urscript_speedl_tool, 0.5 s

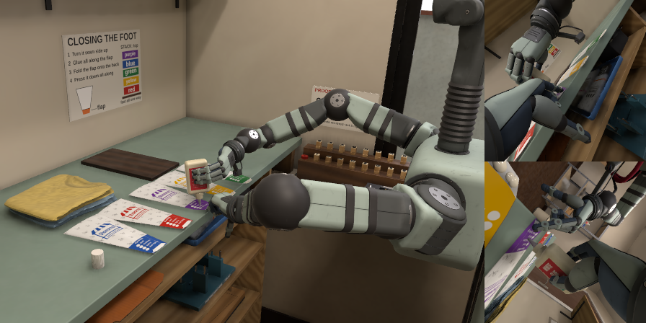R -97 452 1076, -92 28 -28, 28 -2 -96, 23, tips 12 18 105, 17 54 106, 4 53 106, -11 53 102. L -34 549 1041, -29 86 42, 48 51 -72, 62, tips 12 10 103, 12 -91 103, 5 -37 63, -9 -34 55. Base. Camera 1331, 2 35 94, 100 -4 0

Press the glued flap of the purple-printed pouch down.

speedl(in_tool([0.000, -0.001, 0.000, 0.00, 0.00, 0.00]), a=5) # right
rq_move(229) # right
set_thumb([0.000, 0.000, 0.000]) # right
set_index([0.000, 0.000, 0.000]) # right
set_middle([0.000, 0.000, 0.000]) # right
set_ring([0.000, 0.000, 0.000]) # right
speedl(in_tool([-0.008, 0.004, -0.001, 0.00, 0.00, 0.00]), a=5) # left
rq_move(63) # left
set_thumb([0.000, 0.000, 0.000]) # left
set_index([0.000, 0.000, 0.000]) # left
set_middle([0.000, 0.000, 0.000]) # left
set_ring([0.000, 0.000, 0.000]) # left
set_base([0.000, 0.000, 0.000])
